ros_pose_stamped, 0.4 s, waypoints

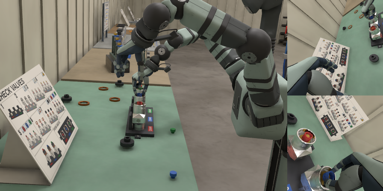R 525 -98 131, 0 0 -100, 92 39 0, 8, tips 13 24 104, 13 53 105, 6 37 56, -8 35 50. L 504 348 315, -1 0 -100, -82 57 1, 66, tips 13 0 105, 20 -79 106, 5 -78 106, -8 -34 55. Base. Camera 365 1294 547, 10 -95 -29, -99 -12 5
right_pose: {position: {x: 0.5248, y: -0.0979, z: 0.1311}, orientation: {x: 0.552, y: 0.834, z: -0.002, w: 0.001}}
right_gripper: {position: 0.0083}
right_thumb: {thumb_x: 0.0127, thumb_y: 0.0239, thumb_z: 0.1043}
right_index: {index_x: 0.0128, index_y: 0.0528, index_z: 0.1053}
right_middle: {middle_x: 0.0057, middle_y: 0.0368, middle_z: 0.0558}
right_ring: {ring_x: -0.0080, ring_y: 0.0349, ring_z: 0.0497}
left_pose: {position: {x: 0.5039, y: 0.3479, z: 0.3151}, orientation: {x: 0.466, y: -0.885, z: -0.004, w: 0.004}}
left_gripper: {position: 0.0662}
left_thumb: {thumb_x: 0.0127, thumb_y: 0.0003, thumb_z: 0.1047}
left_index: {index_x: 0.0201, index_y: -0.0787, index_z: 0.1056}
left_middle: {middle_x: 0.0051, middle_y: -0.0782, middle_z: 0.1057}
left_ring: {ring_x: -0.0082, ring_y: -0.0338, ring_z: 0.0553}
base: {forward: 0.0000, left: 0.0000, turn_left: 0.000}

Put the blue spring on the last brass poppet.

right_pose: {position: {x: 0.5248, y: -0.0979, z: 0.1314}, orientation: {x: 0.552, y: 0.834, z: -0.002, w: 0.001}}
right_gripper: {position: 0.0086}
right_thumb: {thumb_x: 0.0127, thumb_y: 0.0229, thumb_z: 0.1043}
right_index: {index_x: 0.0129, index_y: 0.0529, index_z: 0.1053}
right_middle: {middle_x: 0.0056, middle_y: 0.0368, middle_z: 0.0557}
right_ring: {ring_x: -0.0080, ring_y: 0.0349, ring_z: 0.0496}
left_pose: {position: {x: 0.5040, y: 0.3479, z: 0.3150}, orientation: {x: 0.466, y: -0.885, z: -0.004, w: 0.004}}
left_gripper: {position: 0.0659}
left_thumb: {thumb_x: 0.0128, thumb_y: 0.0001, thumb_z: 0.1048}
left_index: {index_x: 0.0201, index_y: -0.0788, index_z: 0.1056}
left_middle: {middle_x: 0.0051, middle_y: -0.0783, middle_z: 0.1057}
left_ring: {ring_x: -0.0082, ring_y: -0.0336, ring_z: 0.0552}
